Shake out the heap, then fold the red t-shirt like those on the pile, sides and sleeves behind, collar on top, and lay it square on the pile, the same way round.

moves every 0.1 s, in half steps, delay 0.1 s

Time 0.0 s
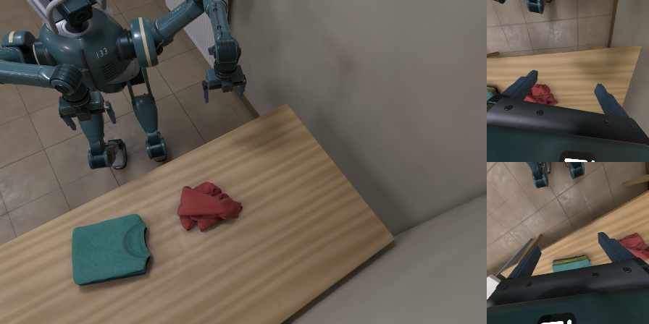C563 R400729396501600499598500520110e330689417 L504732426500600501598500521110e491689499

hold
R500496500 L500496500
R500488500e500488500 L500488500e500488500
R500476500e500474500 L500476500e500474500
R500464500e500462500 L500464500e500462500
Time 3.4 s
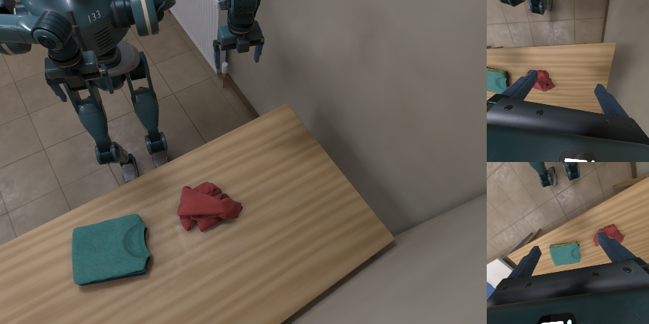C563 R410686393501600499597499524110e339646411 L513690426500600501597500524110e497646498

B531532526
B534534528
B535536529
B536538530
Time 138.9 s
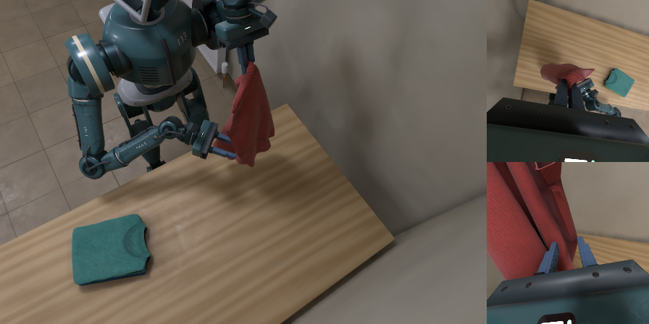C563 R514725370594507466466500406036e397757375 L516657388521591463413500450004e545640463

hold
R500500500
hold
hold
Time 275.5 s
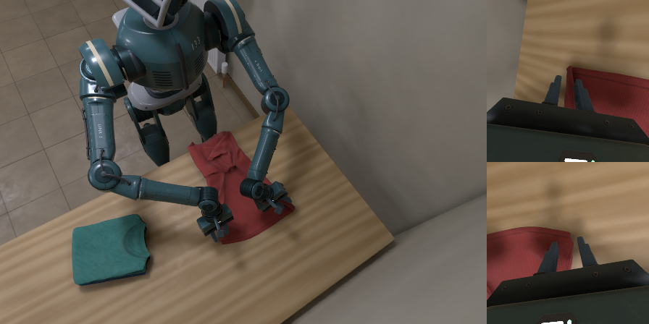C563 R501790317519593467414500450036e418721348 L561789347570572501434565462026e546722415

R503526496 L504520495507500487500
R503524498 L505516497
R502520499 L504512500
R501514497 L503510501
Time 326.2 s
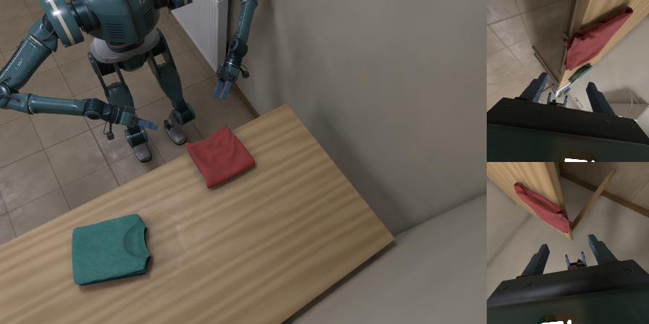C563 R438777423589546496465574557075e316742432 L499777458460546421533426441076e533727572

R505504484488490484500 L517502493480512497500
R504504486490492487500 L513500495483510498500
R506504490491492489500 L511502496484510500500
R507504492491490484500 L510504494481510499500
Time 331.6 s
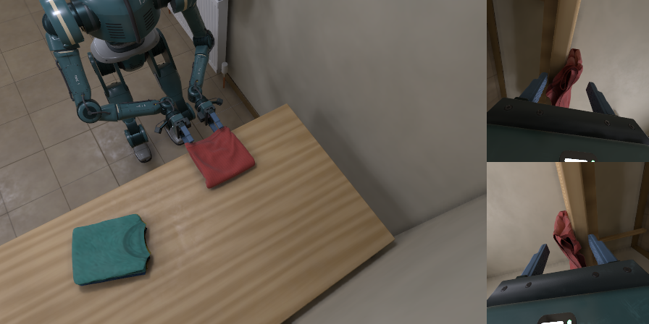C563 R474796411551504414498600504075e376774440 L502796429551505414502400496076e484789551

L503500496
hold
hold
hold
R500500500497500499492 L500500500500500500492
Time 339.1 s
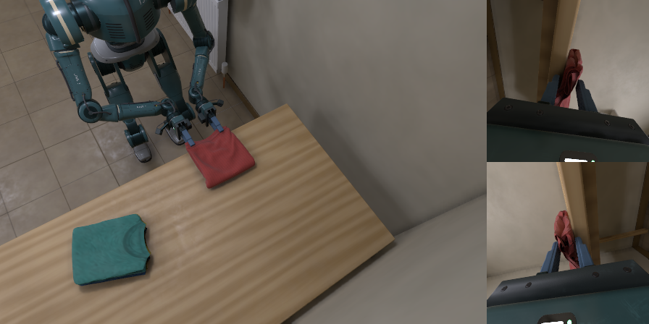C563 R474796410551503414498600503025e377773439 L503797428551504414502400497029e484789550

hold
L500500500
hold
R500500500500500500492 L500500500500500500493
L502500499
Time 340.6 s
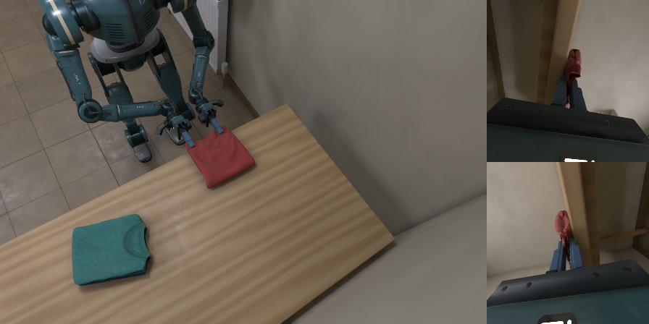C563 R474796410551503414498600503009e377773440 L503797428551503414502400497008e484789550

hold
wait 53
R502498499504500503500 L500496500503500501500
R502494499506500503500 L500494500506500503500
R499490498509500504500 L502490499510500506500
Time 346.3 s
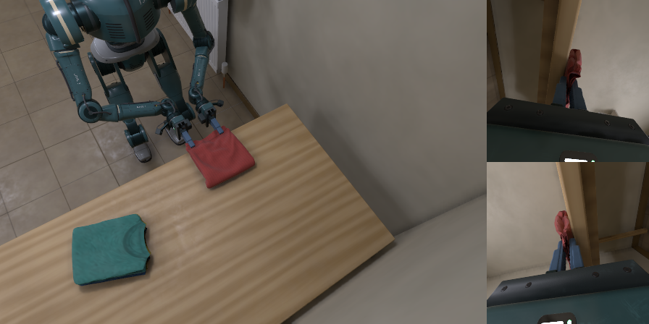C563 R474796410551504414498600503009e377773439 L503797428551504414502400497008e484789550

R499488498511500508500 L502486499513500507500
R500484500515500510500 L502482499514500508500
R501482502518500511500 L499482498516500512500
R500482500518500511500 L499480498518500511500
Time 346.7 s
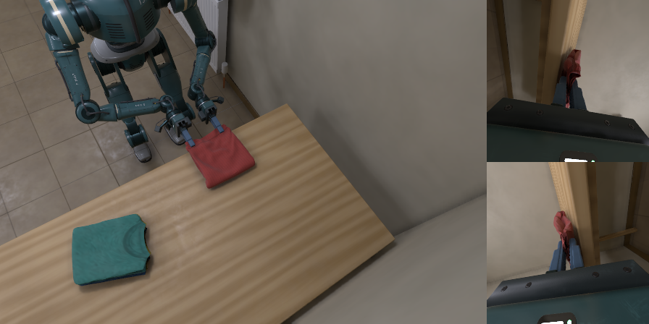C563 R474794410550514415493599512009e376772438 L503794428550514415507401487008e487788549

R500480500518500511500 L499480498518500511500
R500480500518500511500 L501480497518500511500
R500480500518500511500 L501478497518500511500
R499480498518500511500e507482484 L501478497518500511500
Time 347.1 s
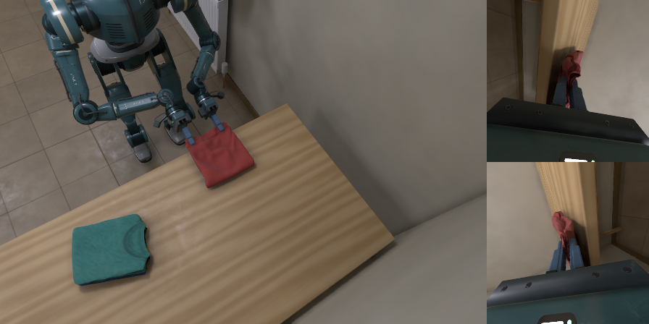C563 R474789410549529418485596526009e376770435 L503790428548529418515404475008e492786546

R502478499518500511500 L502478499518500511500
R501478497518500511500 L502478499518500511500
R502478499518500511500 L501478497518500511500
R501478497518500511500 L502478495518498511500
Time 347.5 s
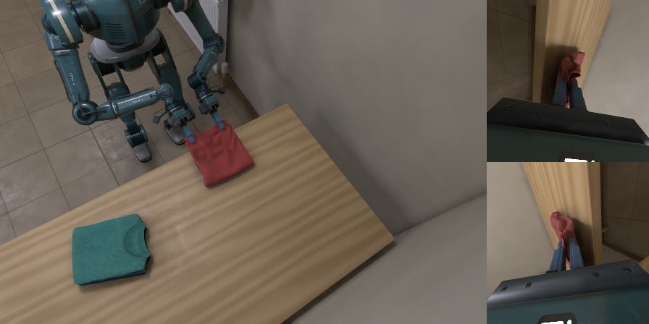C563 R474785410546544423478590538009e377766432 L503785427545544422522410462008e496784539

R503476496518500511500 L503478496518498511500
R503476496518500511500 L503476496518500511500
R503478496518500511500 L501476497518500511500
R503478496518500511500 L503476496518500511500
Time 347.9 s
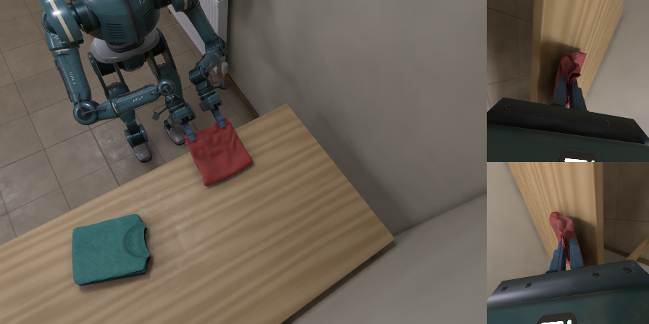C563 R475780409542557429471582550009e381763430 L503780426542557429529418451008e498781531

R504474495518500511500 L503474496518500511500
R503474496516500512500 L503474496518500511500
R502474495516500512500 L503474496518500511500
R502474495518500511500 L502474495518500511500
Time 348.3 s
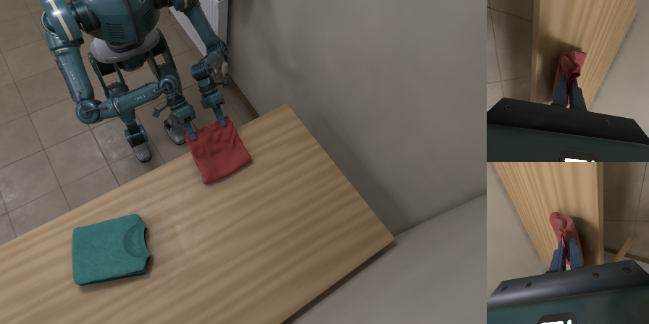C563 R475775408536569438465572560009e385758428 L504775426537569438535428440008e500777521

R503472494518500511500 L503472494518500511500
R503472494518500511500 L503470494518500511500
R504472495517500509500 L503472494518500511500
R503472494517500509500 L503472494518500511500
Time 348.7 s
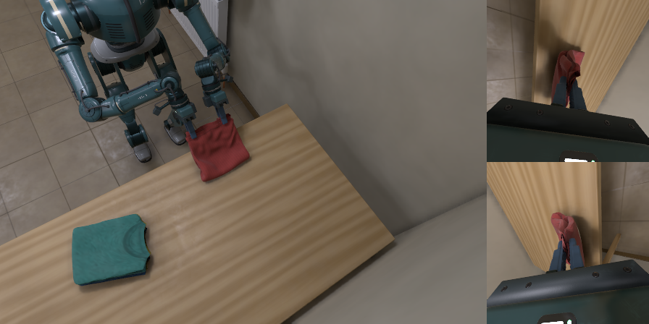C563 R476769407531580448460561569008e390753427 L504769424531579448540439431008e501772511

R505470493518500511500 L503470494518500511500
R505468493518500511500 L503470494518500511500
R503470494518500511500 L503470494518500511500
R502470492518500511500 L503468494518500511500e524446470
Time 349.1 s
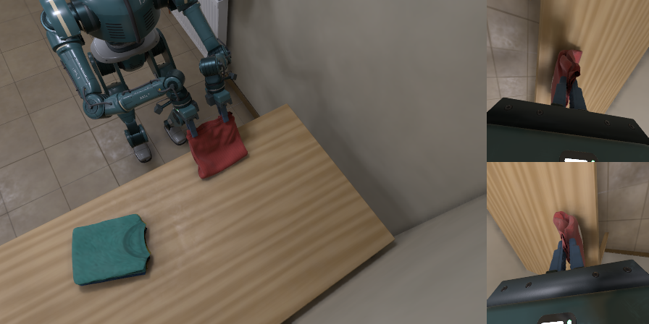C563 R477762406525588459456548576008e396747426 L505763423524588459544452424008e502764501

R505468493515500510495 L503466494515500510500e547430481
R505468493514500508500 L506468494514498508500e549428489
R505468493511500508500 L505468493512498509500e536432487
R502468492511500508500 L505468493512500509500e527436487
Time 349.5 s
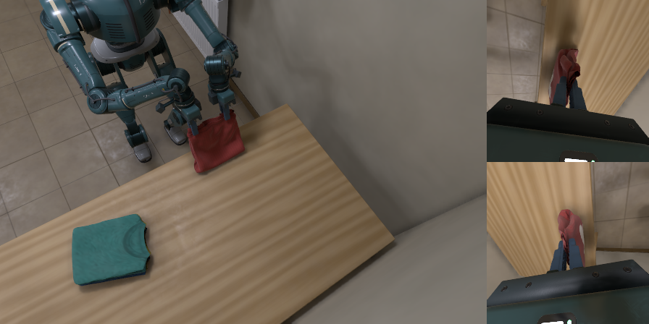C563 R478756404518594470453535581006e402739426 L506756422518594470547465419008e509751496

R503468494511500508500 L505466493511500508500e520438486
R505468493511500508500 L505466493511500508500e514440485
R505468493511500508500 L503468494511500508500e510442485
R504470491511500508500 L503470494511500508500e505450488
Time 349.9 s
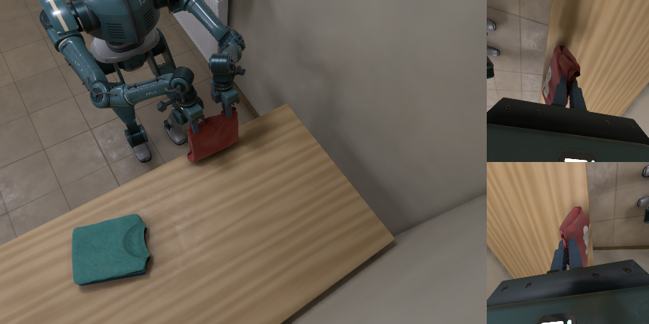C563 R479749402513597478451525583006e406731427 L507749420513597479549475416008e513737493

R503474494510500506500 L503474494508500507500e503454489
R503480496507500505500 L503480496505500504500e502466492
R503486496504500503500e504472500 L503484498504500503500e500478496
Le500486496
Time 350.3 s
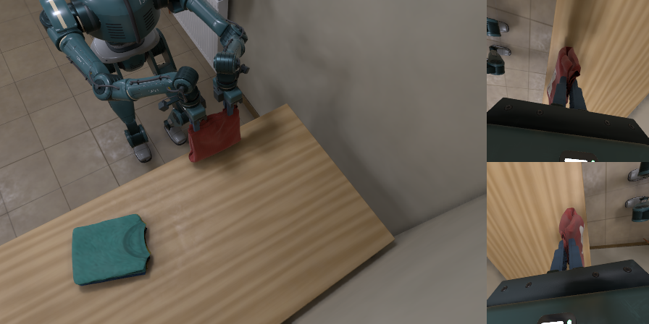C563 R479743401508599486450516585006e411723429 L508744419509599486550483415008e514727491

R499498498 L499498498
hold
L500500500
hold
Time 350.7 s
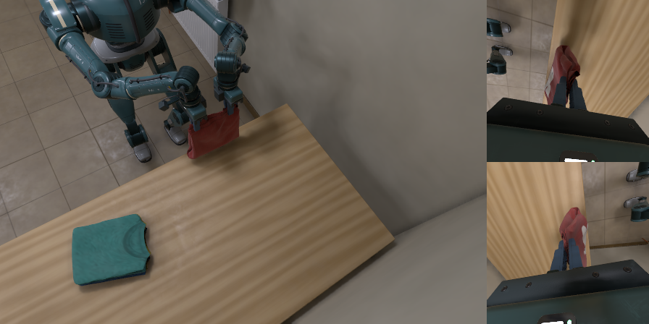C563 R479742401508599486450516585006e410721428 L508743418508599487550484415008e514726490

hold
R500500500503500501500
hold
hold
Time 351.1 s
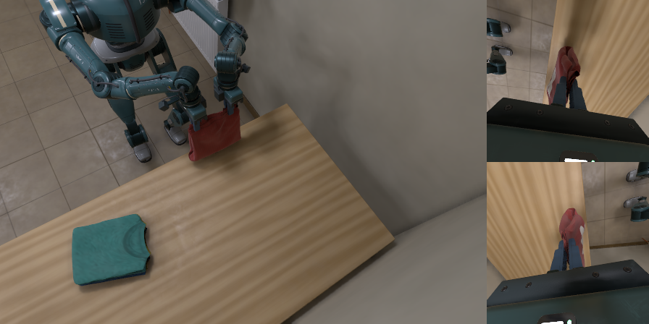C563 R479743401508599487450515585006e410721428 L508743418508599487550484415008e514726490

hold
hold
hold
hold
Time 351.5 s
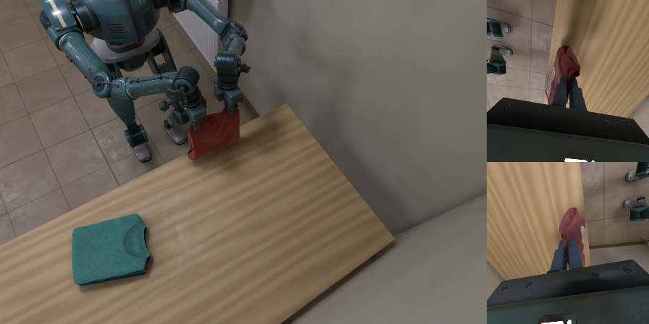C563 R479742401508599487450515585006e411720428 L508743418508599487550484415008e514726490

hold
hold
hold
hold
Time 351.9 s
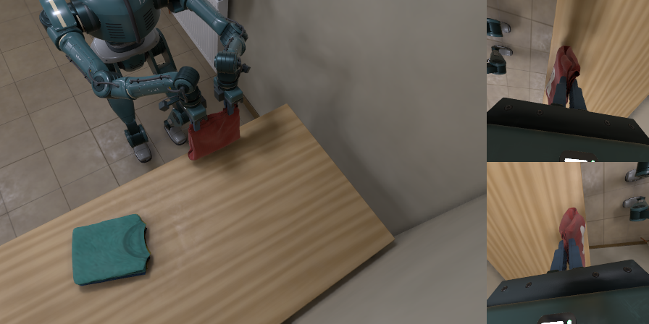C563 R479742401508599487450515585006e411720428 L508743418508599487550484415008e514726490

hold
hold
hold
hold
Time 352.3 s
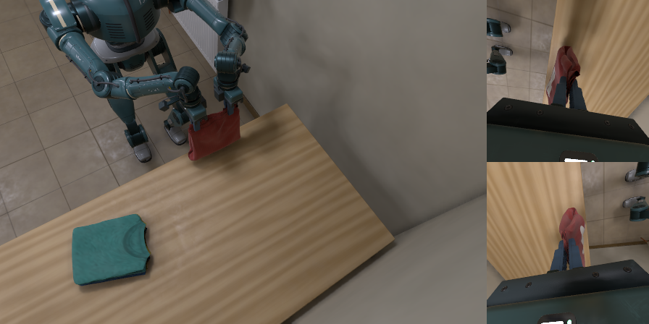C563 R479742401508599487450515585006e411720428 L508743418508599487550484415008e514726490

R500494500 L500494500
R500480500e499482498 L500480500e497482499
R498464501e499464498 L500464500e499464498
R498452501e500454500 L498452501e499454498
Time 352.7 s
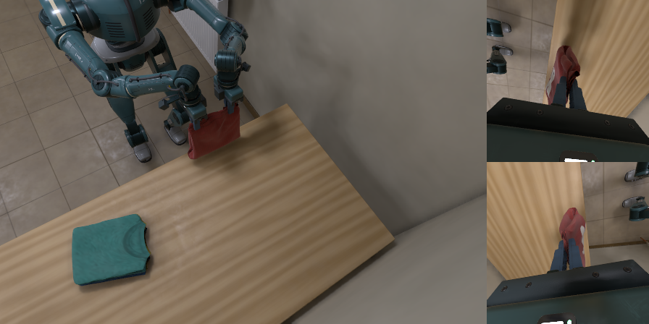C563 R479739401508599487450515585006e411719429 L508740418508599487550484415008e514724490

R500448500e501452502 L500448500e499452498
R502454499e501456502 L500456500e499456498
R500462500e500460500 L500462500e500460500
R500472500e497468499 L500470500e501466502
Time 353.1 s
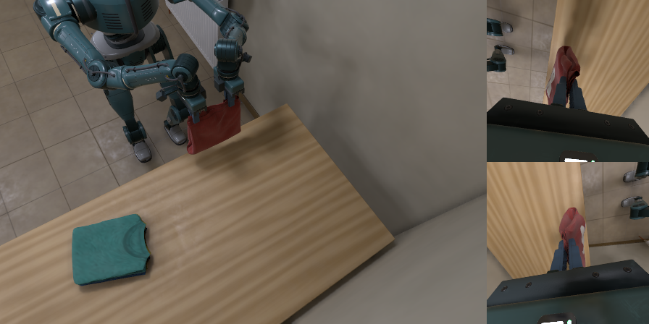C563 R479729401508599487450515585006e411708429 L508729418508599487550484415008e514714490

R500484500e497482499 L500484500e501480502
R500496500
hold
hold
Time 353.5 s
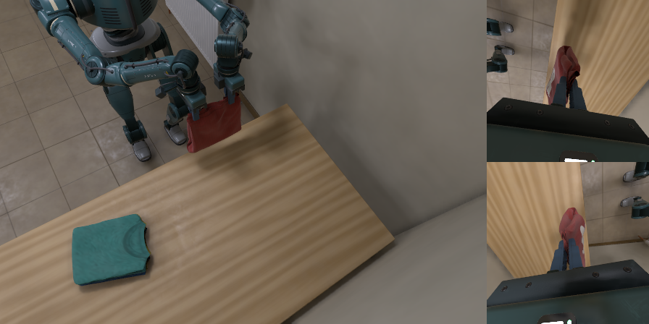C563 R479726401508599487450515585006e410704428 L508727418508599487550484415008e514710490

hold
hold
B501500500
B503498500
B509494500
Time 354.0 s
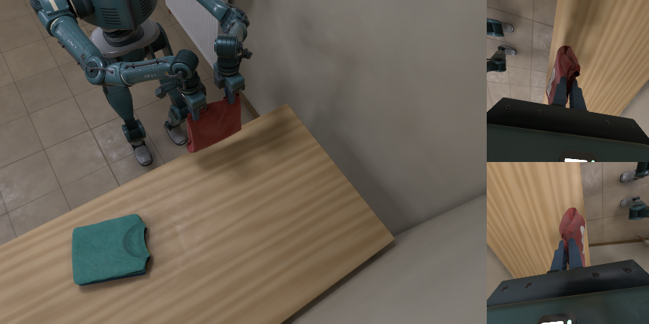C563 R479726401508599487450515585006e411704428 L508726418508599487550484415008e514710490

B516489500
B522484500
L501502497 B528480501
B534476501
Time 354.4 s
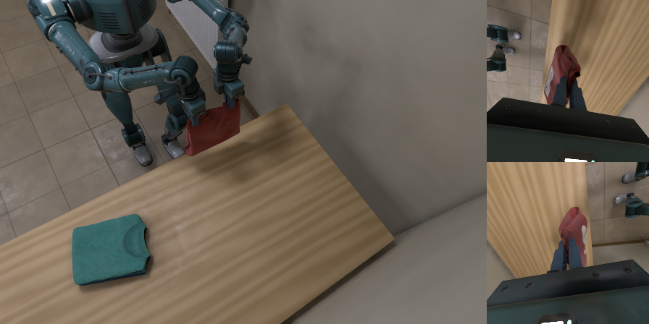C563 R479726394508599487450515585006e410704421 L507726411508599486550484415008e514710483

B540473501
B543470500
B547467500
B550465501
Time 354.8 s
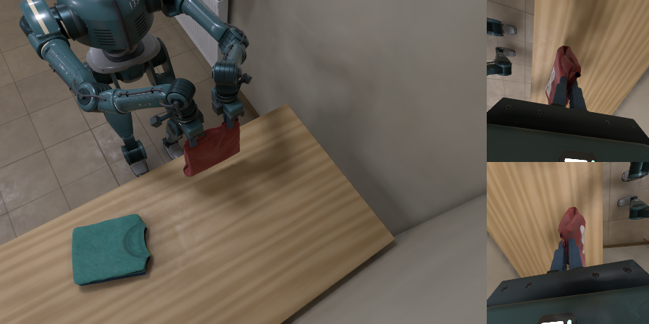C563 R478726374508599487450515585006e409704401 L506726391508599487550484415008e512710463

B552464501
B553462501
B553462500
B553463501
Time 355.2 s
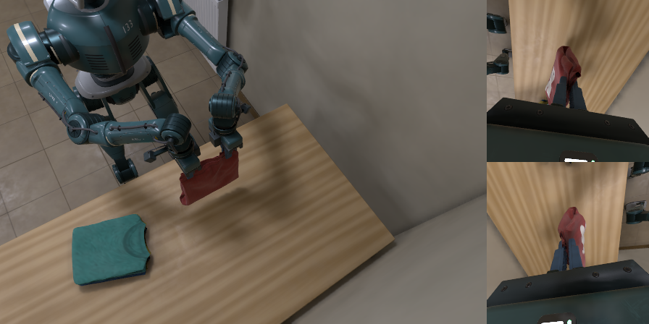C563 R475726346508599487450515585006e406704374 L504726364508599487550484415008e510710436

B552464501
B549465501
B546468500
B542471500
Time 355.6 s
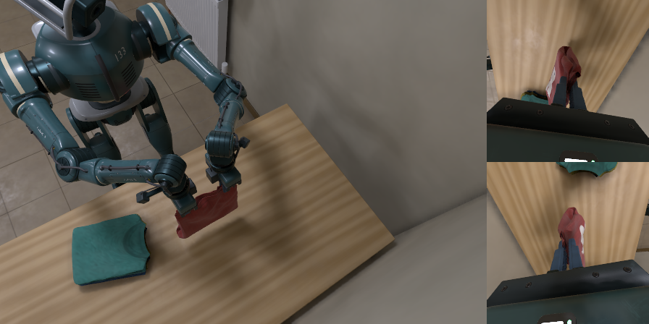C563 R473726319508599487449515585006e404704346 L502727337508599487551484415008e507710409

B537474500
B532477501
B527481501
B520486500
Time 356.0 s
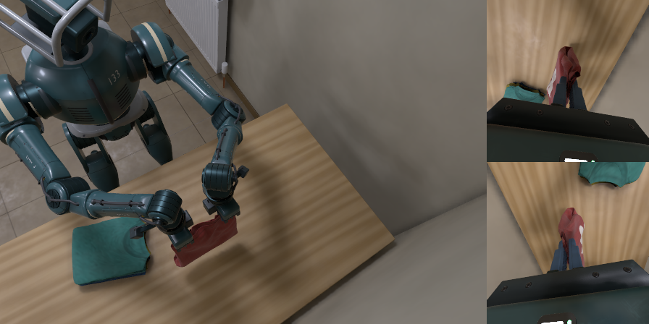C563 R472726299508599487449515585006e403704326 L500726317508599487551484415008e506710389

B514491500
B507495500
hold
hold
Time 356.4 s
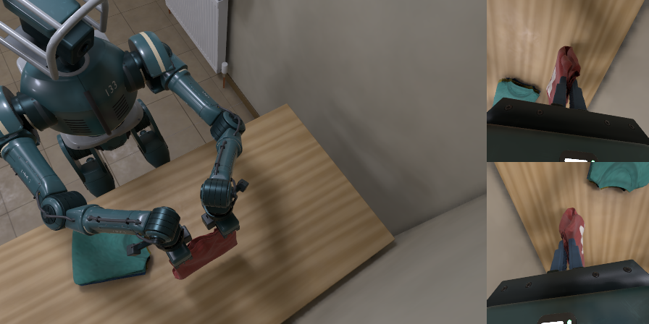C563 R471726291508599488449515585006e402704318 L500727309508599487551484415008e505710381

hold
hold
hold
hold
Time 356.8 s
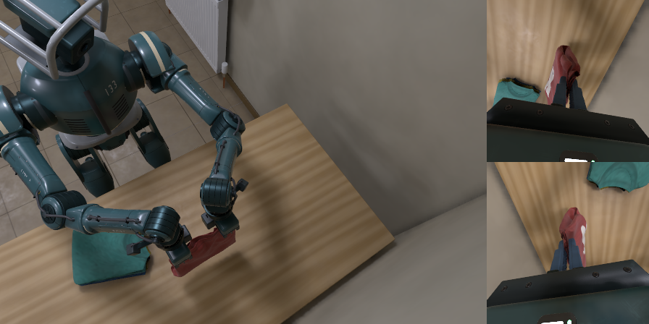C563 R471726291508599487449515585006e402704318 L500726309508599487551484415008e505710381

hold
hold
hold
hold
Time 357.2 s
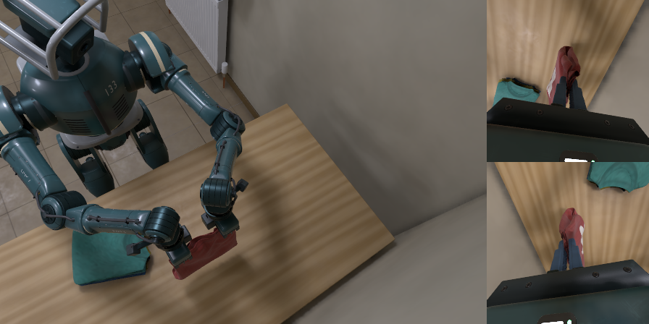C563 R471726291508599487449515585006e402704318 L499726309508599487551484415008e505710381

hold
hold
hold
hold
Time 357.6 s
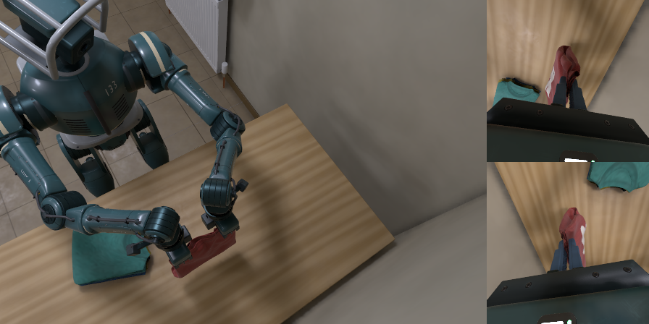C563 R471726291508599487449515585006e402704318 L499726309508599487551484415008e505710381

hold
hold
R494500501500498500500 L492500502500498500500
R487500501501494502500e486502487 L483500507501494502500e502498503
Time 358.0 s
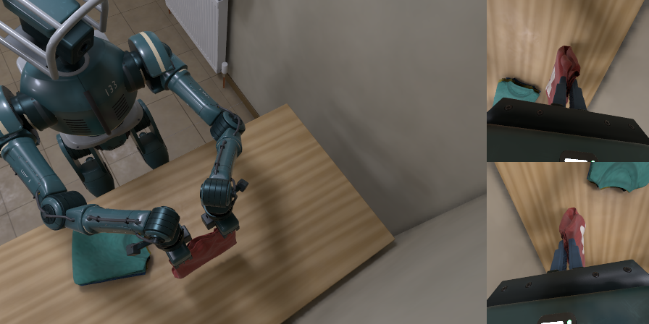C563 R471726291508599487449515585006e402704318 L499726309508599487551484415008e505710381

R479500500503490501500e476498481 L474498510501490502500e506492503
R473498501503488501500e468498476 L467496511503488501500e506484503
R467498503502486503500e465498474 L458496515504486503500e504482503
R463498503502484503500e460496474 L452496516504484503500e503484501
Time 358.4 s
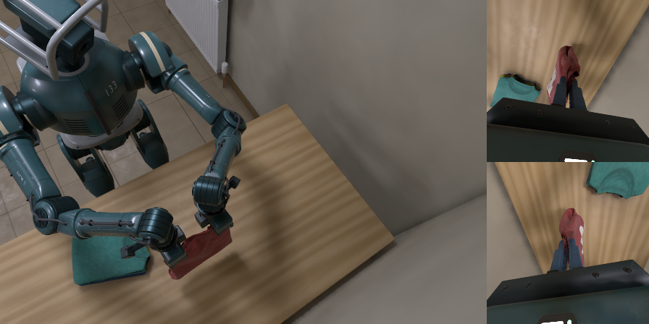C563 R467726292508599489444514582006e397705315 L494726311508599488556485419008e506708382

R460498502504482503500e457496473 L450498517504482503500e498488497
R460498502505482504500e458492475 L449498515502482503500e499484498
R462500501505482504500e460488479 L448498513503482505500e498484497
R463500500504482503500e459486480 L451498514505482504500e493488492
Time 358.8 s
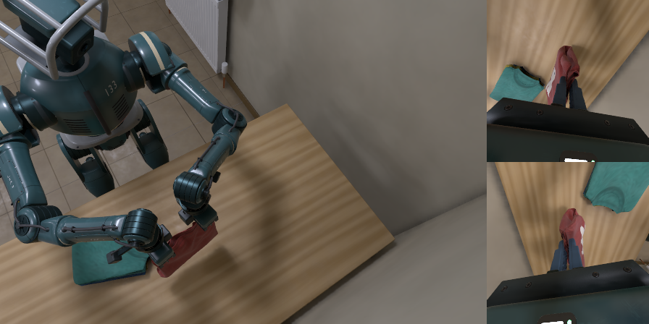C563 R459726292507599491434511574006e388703309 L483726315508599491566488426008e506705382

R463498500504482503500e460486481 L450498512505484504500e489490488
R463500500505482504500e463486484 L449500511503484505500e489490488
R463500500503482505500e463482484 L449500511503482505500e492482491
R464500497503482505500e465480487 L449498511503482505495e492478491
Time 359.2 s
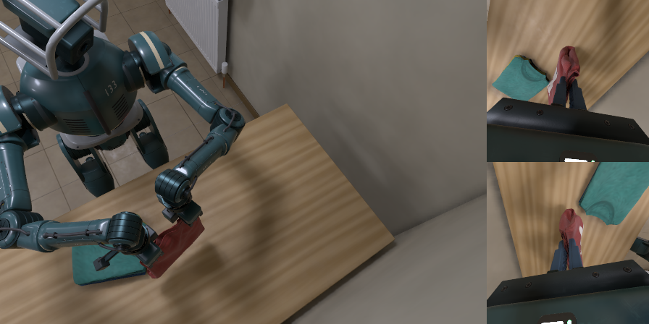C563 R451726292506600495424508565006e379701305 L473726318506600494576492435008e504702380

R464498497503482505500 L446498510503482505500e490478490
R465500499504482507500e468478493 L445498508503482505500e489478488
R465502499504482507500e468474493 L445500508503482505500e488476491
R466500496503482505500e468476493 L448500509504484507500e486478492
